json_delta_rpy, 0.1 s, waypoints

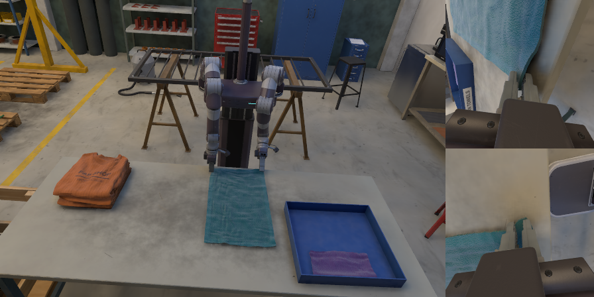R 389 -143 837, 0 0 -100, -100 0 0, 12. L 371 151 840, 77 -1 -64, -64 1 -77, 11. Base. Camera 1729 -78 1952, -81 0 -58, -4 100 5

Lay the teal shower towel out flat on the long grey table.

{"right": {"position": {"x": -4.3, "y": 0.1, "z": -0.8}, "rotation": {"roll": 0.0, "pitch": -0.4, "yaw": 0.0}, "grip": 0.21}, "left": {"position": {"x": 0.8, "y": 0.1, "z": 0.5}, "rotation": {"roll": -0.2, "pitch": 0.4, "yaw": 0.0}, "grip": 0.19}, "base": {"forward": -0.2, "left": 0.0, "turn_left": 0.0}}
